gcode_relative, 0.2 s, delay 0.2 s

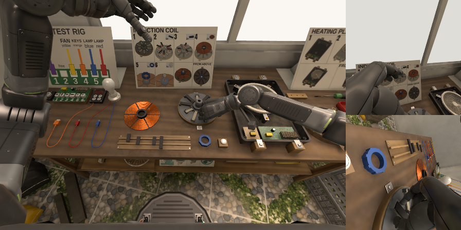R 477 -146 36, 45 16 -88, -33 94 0, 14, tips 15 26 124, 15 67 126, 7 45 65, -10 40 58, -22 41 53. L 492 59 422, 9 -73 -68, -99 1 -14, 96, tips 15 12 123, 21 -106 124, 4 -106 125, -13 -107 122, -28 -104 102. Base. Head 0 52. Camera 83 -1 586, 59 0 -81, 0 -100 0

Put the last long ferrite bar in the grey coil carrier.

T1 G91 G1 X-0.1 Y0.3 Z8.9 A0.0 B0.0 C0.0 S15.4
T1 M100 (middle) -0.5 0.5 2.8
T1 M100 (ring) 0.2 -0.4 1.4
T1 M100 (little) 0.3 -0.6 1.6
